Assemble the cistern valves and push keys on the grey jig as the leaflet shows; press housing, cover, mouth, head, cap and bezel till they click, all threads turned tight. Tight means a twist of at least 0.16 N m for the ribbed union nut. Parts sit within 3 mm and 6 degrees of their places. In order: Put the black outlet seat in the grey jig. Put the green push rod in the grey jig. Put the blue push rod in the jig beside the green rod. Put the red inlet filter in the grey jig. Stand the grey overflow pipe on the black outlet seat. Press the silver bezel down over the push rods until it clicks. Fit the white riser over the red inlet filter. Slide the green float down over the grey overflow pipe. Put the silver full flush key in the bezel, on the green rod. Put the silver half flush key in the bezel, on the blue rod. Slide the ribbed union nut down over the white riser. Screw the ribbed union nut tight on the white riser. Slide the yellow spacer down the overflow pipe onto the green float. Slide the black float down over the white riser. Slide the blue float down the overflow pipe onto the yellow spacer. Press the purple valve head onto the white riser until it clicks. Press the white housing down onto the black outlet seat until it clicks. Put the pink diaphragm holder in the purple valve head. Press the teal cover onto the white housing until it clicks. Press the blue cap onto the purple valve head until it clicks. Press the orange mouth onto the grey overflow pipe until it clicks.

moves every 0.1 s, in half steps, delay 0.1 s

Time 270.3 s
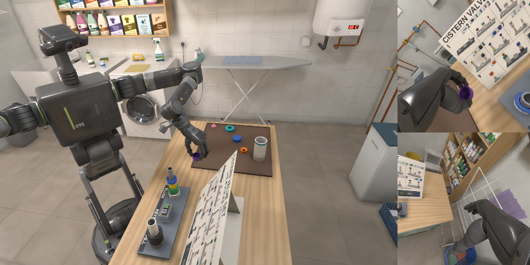C535 R383585329500600500559500419096t515488623i521606624m504606625r487607622l472604602e307583365 L486657426500600501410499543031t516478624i524433625m507431625r490457556l478459551e486599513

L446488393
L443490393e482484377
L441492394499502502500e474484381
L441494397500504500500
L440494398
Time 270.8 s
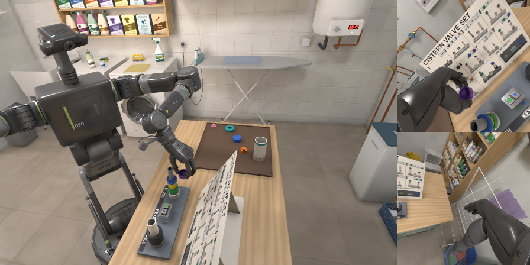C535 R383585329500600500559500419096t515488623i521606624m504606625r487607622l472604602e307583365 L472656399499600501411499545031t516478624i524433625m507431625r490457556l478459551e481595483

L438492397498502499500
L438494397e444502396
L437498399497502500500e438504401
L440498401498504499500e431508407
L443500408e429508417
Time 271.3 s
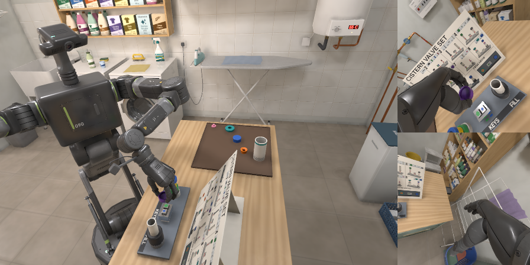C535 R383586328500600500559500419096t515488623i521606624m504606625r487607622l472604602e307583365 L457655372500600501412499547031t516478624i524433625m507431625r490457556l478459551e467597457

L453504425498502499500
L465508446497502500500
L483506473497502500500
L495500494
hold
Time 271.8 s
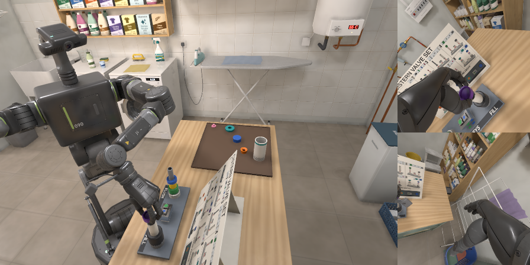C535 R383586328500600500559500419096t515488623i521606624m504606625r487607622l472604602e307583365 L449657360500600500412500548031t516478624i524433625m507431625r490457556l478459551e456599446

hold
hold
hold
L500498503
L503498507
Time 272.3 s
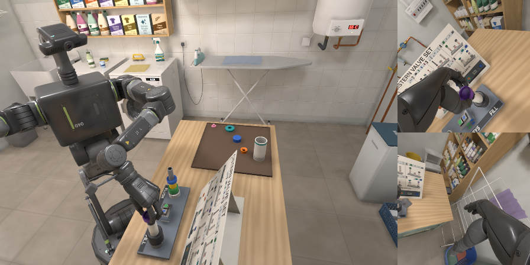C535 R383585328500600500559500419096t515488623i521606624m504606625r487607622l472604602e307583365 L449657360500600500413500548031t516478624i524433625m507431625r490457556l478459551e457599446

hold
hold
hold
hold
L500508503
L500520503498500499500
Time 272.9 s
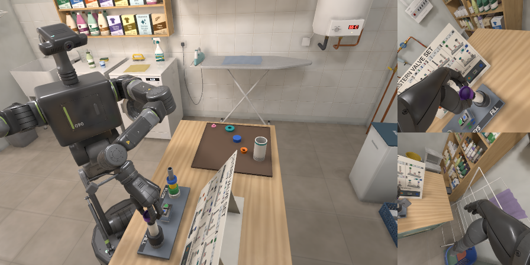C535 R383585328500600500559500419096t515488623i521606624m504606625r487607622l472604602e307583365 L449657360500600500413500548031t516478624i524433625m507431625r490457556l478459551e457599446

L500528503
L500524503
L500524503
L500524503
L500526503
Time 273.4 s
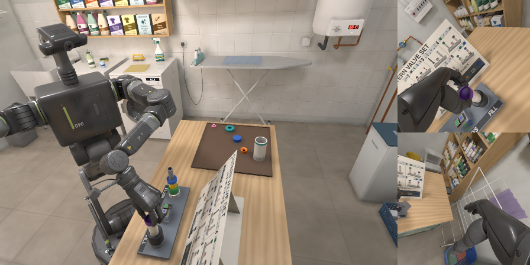C535 R383585328500600500559500419096t515488623i521606624m504606625r487607622l472604602e307583365 L449663360500600499412501548031t516478624i524433625m507431625r490457556l478459551e457603446

L499530504
L500530503
L500530503
hold
hold
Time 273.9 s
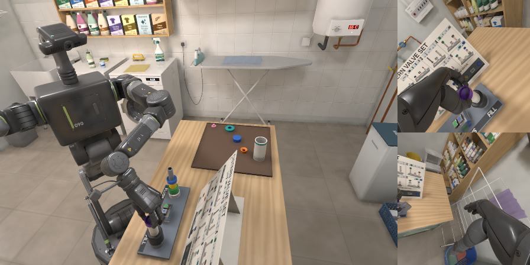C535 R383585329500600500559500419096t515488623i521606624m504606625r487607622l472604602e307583365 L449664360501600498412502548031t515478624i524434625m507431625r490457556l478459551e457604446

L499522504t502478494i498510497m499511496
L499518504t500499500i500500501m500500501
L499512504t500501500i500499500m500499500
L499506504t500501500i500498500m501498500
L499494504t500501500i500498500m500498500e498490499
L500484507t500501500i500497500m500498500
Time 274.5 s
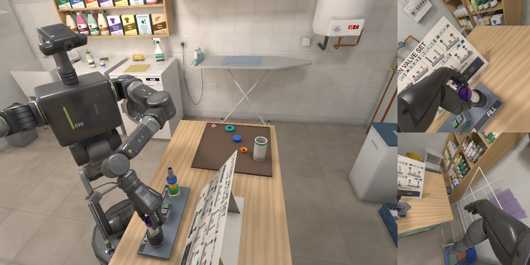C535 R383586328500600500559500419096t515488623i521606624m504606625r487607622l472604602e307583365 L449666360500600499412500548036t515481624i524431625m507429625r490457556l478459551e457603446

L505470513t500506500i500491500m500492500r500502504l500500502
L515456523t500510500i500487500m500487500r500501504l500501503
L538460549t500513500i500483500m500484500r500502507l501502506
L560470577m500490500
L572476595t500505500i499494500r500500503l500500503e574480589
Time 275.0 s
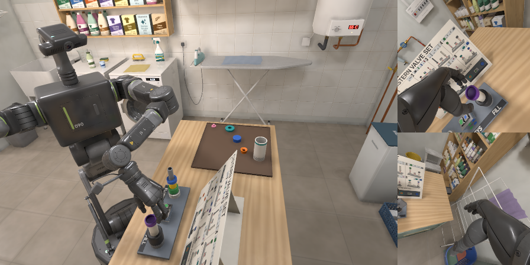C535 R383585328500600500559500419096t515488623i521606624m504606625r487607622l472604602e307583365 L454658366501600499413501548064t515493625i524415626m507413625r490459562l478460556e465599454

L574478599r500500502l500500502e568478595
L572480598r500500502l500500502e558480595
L571484597
L572484598r500500502
L571482597
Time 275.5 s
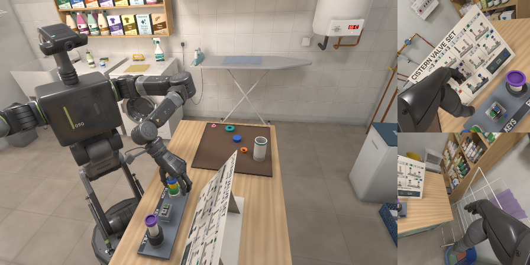C535 R383585329500600500559500419096t515488623i521606624m504606625r487607622l472604602e307583365 L472654391500600499413501548069t515496624i523411626m507411625r490459565l478461559e480595480

L571482600e532498611
L571482600e523498612
L570482599e514500608
L571482600
L574484597
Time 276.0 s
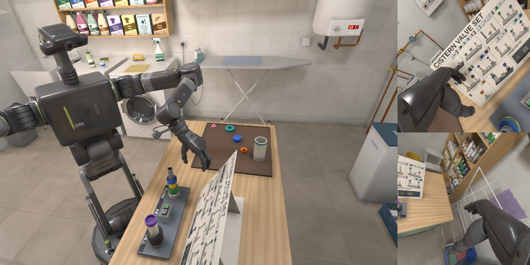C535 R383585329500600500559500419096t515488623i521606624m504606625r487607622l472604602e307583365 L490650415500600499413501548069t515496624i523411626m507411625r490459566l478461559e485596509

L578488590502500501500
L586496583
L593504576e489514571
L598510572
L599510568501500498500
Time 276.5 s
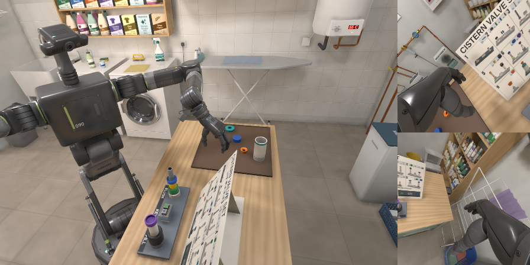C535 R383585329500600500559500419096t515488623i521606624m504606625r487607622l472604602e307583365 L512649436499600500413500549069t515496624i523411626m507411625r490459566l478461559e483600530

L597514567
L598512565
L600514566
L598514565
L598518565
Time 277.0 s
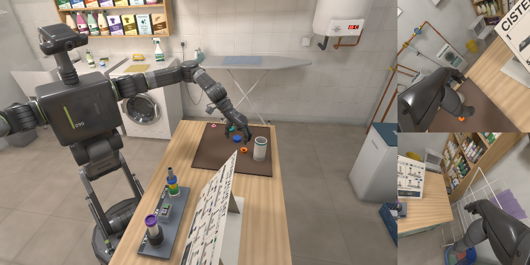C535 R384585329500600500559500419096t515488623i521606624m504606625r487607622l472604602e307583365 L537653453499600500413499549069t515496624i523411626m507411625r490459566l478461559e481604537

L598520565e502500494
L594522562
L587522557r500501500
L570528547
L548526532
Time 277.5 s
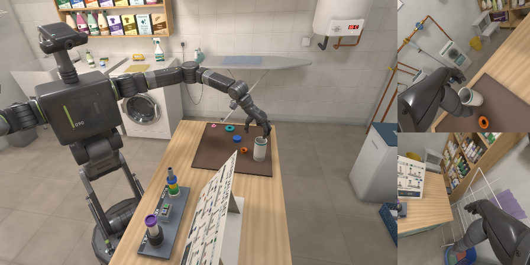C535 R384585329500600500559500419096t515488623i521606624m504606625r487607622l472604602e307582365 L561659469499600500413499549069t515496624i523411626m507411625r490460566l478461559e483605533

L524516517
hold
hold
hold
hold
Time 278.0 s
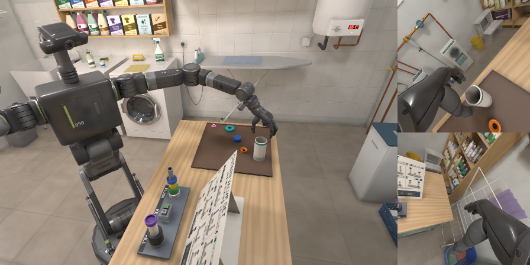C535 R383585329500600500559500419096t515488623i521606624m504606625r487607622l472604602e307582365 L566662472500600500413500549069t515496624i523411626m507411625r490460566l478461559e483606531

hold
hold
L494496498
hold
L496496499
hold
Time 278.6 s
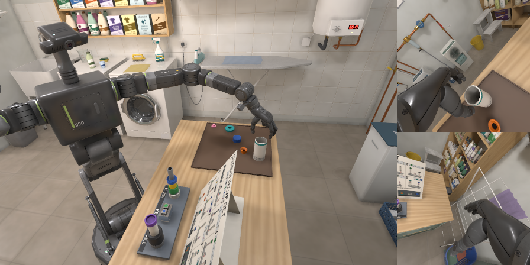C535 R384585329500600500559500419096t515488623i521606624m504606625r487607622l472604602e307582365 L566662472500600500413500549069t515496624i523411626m507411625r490460566l478461559e483606531

hold
L498510499
L497526498
L496538499
L496542499
L497536500
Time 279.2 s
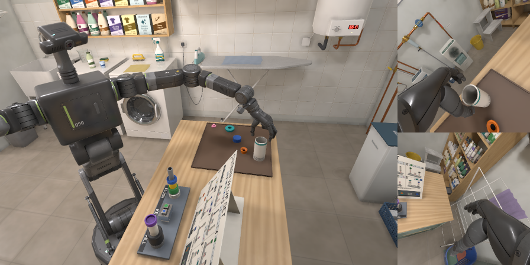C535 R384585329500600500559500419096t515488623i521606624m504606625r487607622l472604602e307582365 L566668471500600500413500549069t515496624i523411626m507411625r490460566l478461559e483608530

L497528500
L497512500
hold
hold
Lt500498500i500501500m500503500
Lt500495500i500503500m500505500
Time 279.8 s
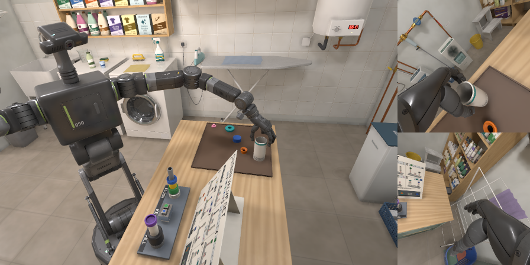C535 R384585329500600500559500419096t515488623i521606624m504606625r487607622l472604602e307582365 L566674471500600500413500549069t515496624i523411626m507411625r490460566l478461559e483609530

Lm500505500
Lt500496500i500503500m500505500
Lt500496500i500504500m500505500
Lt500496500m500505500
Lt500496500i500504500m500505500
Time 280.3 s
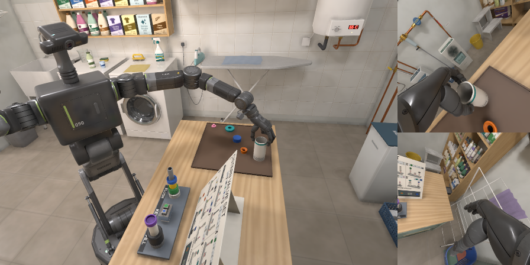C535 R384585329500600500559500419096t515488623i521606624m504606625r487607622l472604602e307582365 L566674471500600500413500549057t515490625i523416626m507419625r490460566l478461559e483609530

Lt500501500i500504500m499500500
Li500504500m500499500
L496494499i500505500
L492478497t500499500i500501500m500501500
L483458493t501483498i500507499m500508498r500499498l501500499
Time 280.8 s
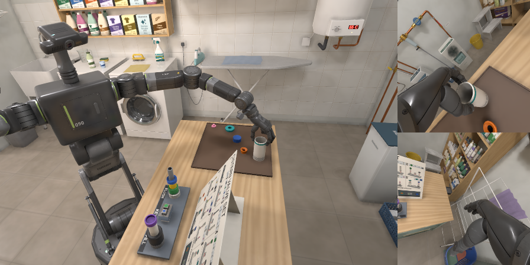C535 R384585329500600500559500419096t515488623i521606624m504606625r487607622l472604602e307582365 L566672471500600500413500549056t515491625i524421626m506419626r490460566l478461559e483609530

L458442480t502467494i499514497m499516496r500500497l501500497
Re502500501 L431438466t503458488i498521495m499520494r500500497e490476535
L415438457r500500497
L411440456t504458488i498523495m500521494r500500497l500500498
L409442455r500500497l500500498
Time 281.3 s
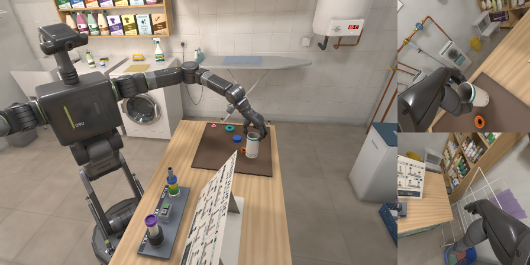C535 R383585329500600500559500419096t515488623i521606624m504606625r487607622l472604602e307582365 L550658463501600500413501548050t515487624i524422625m505422625r490460562l479461556e481604538

L409444452r500500497l500499498
L410444453
L409442455t504458487i497522495r500499497l500499498
L408440454
L409440455e505478479
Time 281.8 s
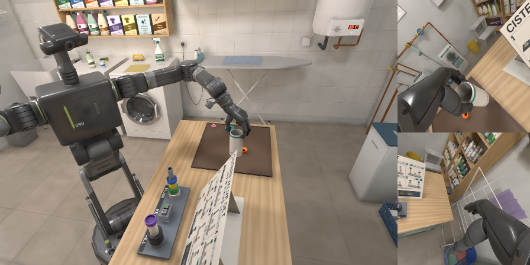C535 R384585329500600500559500419096t515488623i521606624m504606625r487607622l472604602e307582365 L528645451501600500412501548050t515487624i524423625m506422625r490459558l478459553e480602538

L412438455r499499499l500499498e507472473
L412436455e508472469
L409444455e508470461
L406452453t505458487r500499499
L401464449
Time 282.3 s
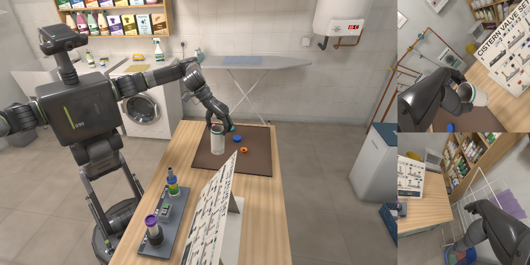C535 R384585329500600500559500419096t515488623i521606624m504606625r487607622l472604602e307582365 L506631440501600500412500548050t515487624i524422625m506422625r490458557l478458551e482595530

L399474448
L398482450
L398486450e501464430
L398490450
L400492451
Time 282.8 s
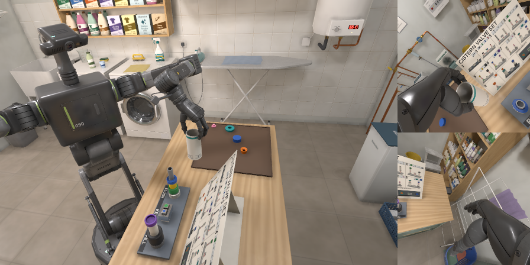C535 R383585329500600500559500419096t515488623i521606624m504606625r487607622l472604602e307582365 L481627426500600500412500548050t515487624i524422625m506422625r490458556l478458551e483587514

L401494449
L408498454e486470416
L425504464e486478431
L445508473e487486446
L470506486e494496471
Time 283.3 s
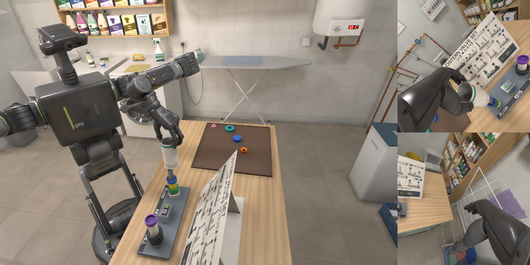C535 R383586328500600500559500419096t515488623i521606624m504606625r487607622l472604602e307582365 L461628415501600500413500549050t515487624i524422625m506422625r490458556l478458551e481581495

L490500497e497496490
hold
hold
hold
hold
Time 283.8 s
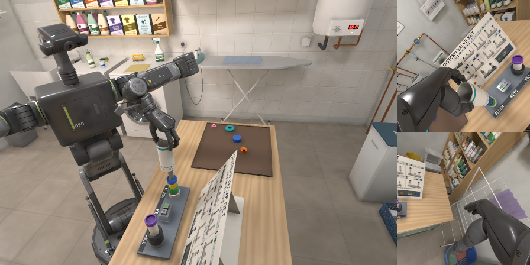C535 R383585329500600500559500419096t515488623i521606624m504606625r487607622l472604602e307582365 L460628415500600500413500549050t515487624i524422625m506422625r490458556l478458551e480581494

hold
L500498503
hold
L500498503
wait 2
L502510501506500499500
L504524501510500497500t503458487r500499499
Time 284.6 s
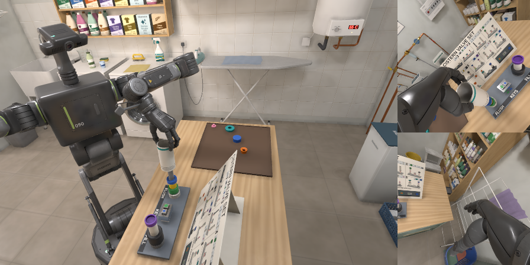C535 R383585329500600500559500419096t515488623i521606624m504606625r487607622l472604602e307582365 L460629415500600501413500549050t515487624i524422625m506422625r490458556l478458551e480581494

L503540500
L502550501
L500558503
L499556504
L498548503
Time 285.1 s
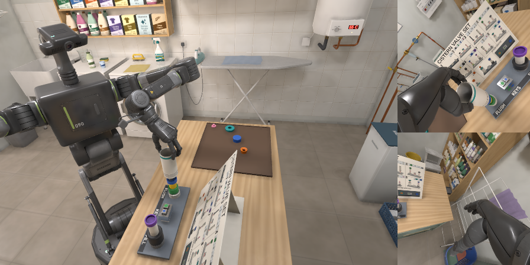C535 R383585329500600500559500419096t515488623i521606624m504606625r487607622l472604602e307582365 L461642415501600505413499549050t515487624i524422625m506422625r490457556l478458551e482587491

L499538502
L499542502e502514494
L499554502
L499564502
L500566503
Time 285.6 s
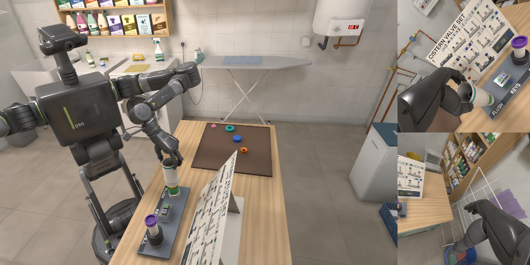C535 R383585329500600500559500419096t515488623i521606624m504606625r487607622l472604602e307582365 L461655414501600505413499549050t515487624i524422625m506422625r490457556l478458551e482593489

L500558503
L499550504
L499538502
L499530502e499510492
L499524502
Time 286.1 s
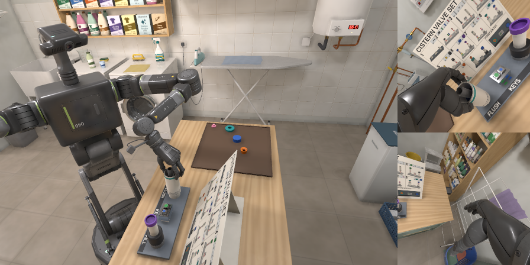C535 R383585329500600500559500419096t515488623i521606624m504606625r487607622l472604602e307582365 L461667415501600505413499549050t515487624i524422625m506422625r490457556l478458551e483599487

L499522502
L499524502
L499524502
L499526504
L499532504
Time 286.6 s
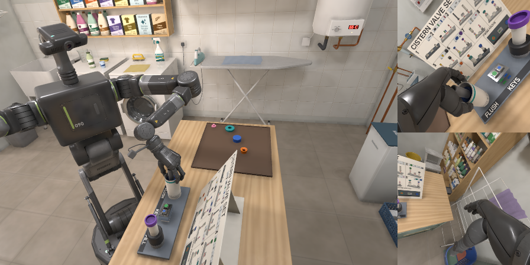C535 R383585329500600500559500419096t515488623i521606624m504606625r487607622l472604602e307582365 L461671414502600503413500549050t514487624i524423625m505422625r490457556l478458551e483601486

L501532506
hold
L501530506
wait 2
L501526506t502477497i499511499m500510498
L501520506t500499500i500500501m500501500
L501514506t500501500i500499500m500499500
L501508506t500501500i500499500m500499501
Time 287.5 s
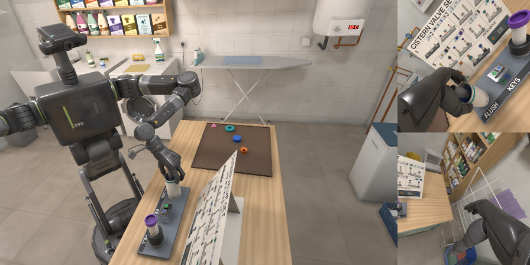C535 R383585329500600500559500419096t515488623i521606624m504606625r487607622l472604602e307582365 L461672414502600504412500548052t514489624i524422626m505422624r490457556l478458551e483602486

L499494504t500501500i500499499m500498500
L498484506t500502500i500497500m500497500
L499474509t501507500i500491500m501492500r500502504l500501503
L504466515500502500500t501506500i500491500m501492500r500501503
L514466532500504500500t501503500i500495500m501495500r500502507l501502506e509480543
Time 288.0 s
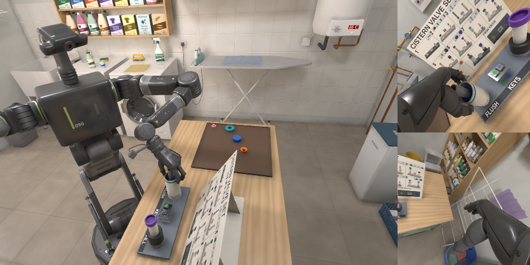C535 R383585329500600500559500419096t515488623i521606624m504606625r487607622l472604602e307582365 L461670415501600504413499549064t514495624i524415625m505416625r490458558l478459552e483600488

L524472549500506500500t500499500r500500504l500501503e511482564
L524482552499506502500t500498500r500500503e510492569
L520492544r500500502l500500502e508502557
L511494523r500500502e504502530
L503500510r500500502e500500507
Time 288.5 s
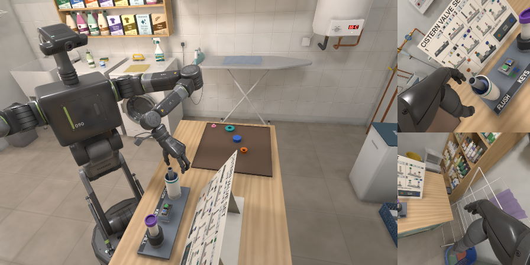C535 R383585329500600500559500419096t515488623i521606624m504606625r487607622l472604602e307582365 L466665425501600504415499552067t515495624i524412625m506413625r490459563l478460557e485598502

Lr500500502l501500502
hold
Lr500501501
Li499499500
Lt500504501i497494501m499512498
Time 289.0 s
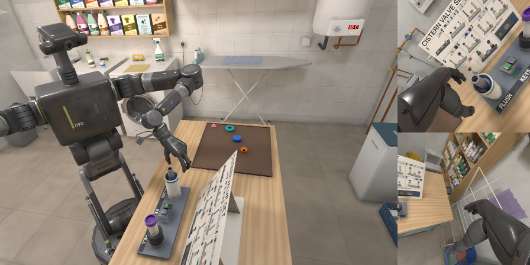C535 R383585329500600500559500419096t515488623i521606624m504606625r487607622l472604602e307582365 L466665426501600504415499552067t515495624i524412625m506413625r490459566l479461559e485598502

Lt500510500i494488500m499533482
Lt500515499i493486499m500539463
Lt500513498i494489497m501529459
Li497494498m501512472
hold
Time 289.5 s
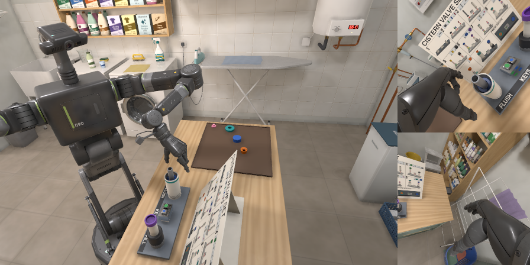C535 R383585329500600500559500419096t515488623i521606624m504606625r487607622l472604602e307582365 L466665426501600504414499552070t515510623i516396624m506455585r490460566l479461559e485598502

Lm500501494
Lm500500496
hold
L501498506498502499500t500491502i499510502
L511498525498504499500t500486502i499515502
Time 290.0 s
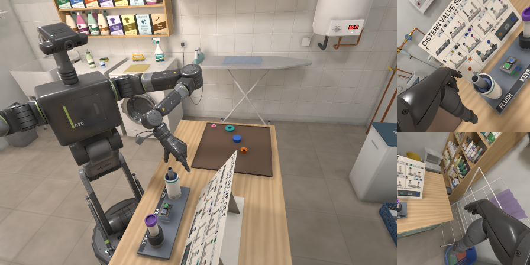C535 R383585329500600500559500419096t515488623i521606624m504606625r487607622l472604602e307582365 L466665426501600504415499552071t515512623i515394624m506457575r490460566l479461559e485598503

L523498551498504499500t501484501i500517501
L538498581500506500500t500489500i500512500
L546500601500508500500t500490500i500512500
L550500612500508500500t500488500i500513500
L550500612499508502500t500488500i500512500
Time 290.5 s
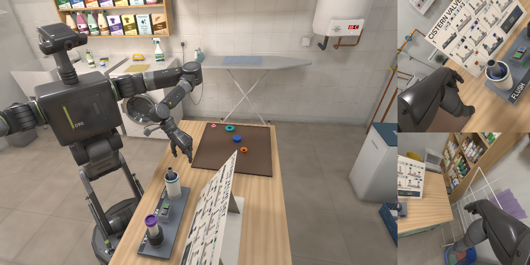C535 R383585329500600500559500419096t515488623i521606624m504606625r487607622l472604602e307582365 L474665443502600503417500556039t515492625i515418625m506457575r490460566l479461559e483603531

L552500610499510502500t500490500i500512500
L550502609500510500500t500491500i500511500e416546649
L547502610498512499500t500491500i500505500e402552634
L544504610500514500500t500500499i500502500e394554618
L541506615499516502500t501490498i502513497m500500498r500500499l500500499e385544602
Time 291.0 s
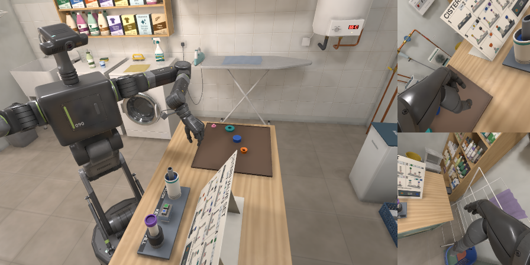C535 R383585329500600500559500419096t515488623i521606624m504606625r487607622l472604602e307582365 L487666470501600502423500564016t515476625i515433626m506457575r490460566l479461559e461614567

L536510614499516502500t500497500i500502500m500499500r500500501l500501500e388528585
L534514615500514500500e392522568
L534516615500512500500t500498500i500501500m500500501r500500501
L532518614500512500500t500499500i500498500
L532522614500510500500e425500533
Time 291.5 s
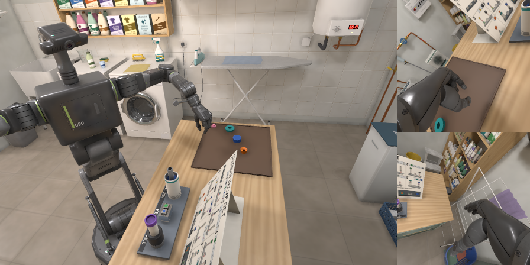C535 R383585329500600500559500419096t515488623i521606624m504606625r487607622l472604602e307582365 L496670499500600501431500573009t515472624i516438625m506456574r490460566l479461559e435619584

L534522610500508500500e441508521
L536522612500508500500i499499500e450512516
L535522609501508498500e465516507
L534526610501508498500e476520503
L534532610500508500500e486522500
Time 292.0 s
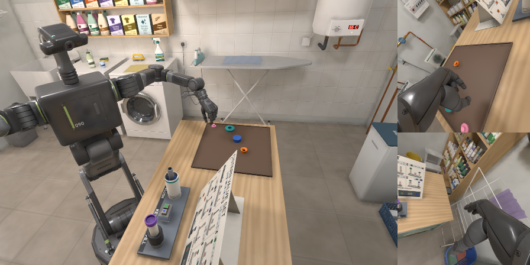C535 R383585329500600500559500419096t515488623i521606624m504606625r487607622l472604602e307582365 L504676528501600500436500577011t515471624i515435625m506457575r490460566l479461559e424622587

L533534602500508500500e498522496
L527534583502508501500e507524493
L520530558502508501500e510520493
L509518529
hold
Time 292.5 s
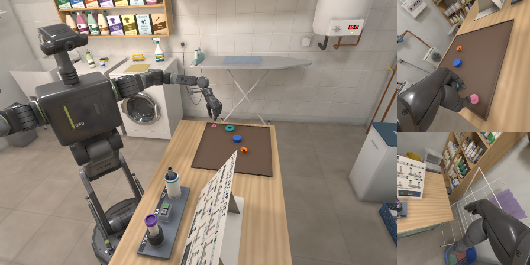C535 R383585329500600500559500419096t515488623i521606624m504606625r487607622l472604602e307582365 L511684549500600499442501581011t515472624i515435625m506457574r490460566l479461559e425627586

hold
hold
hold
L501498498
L501500498
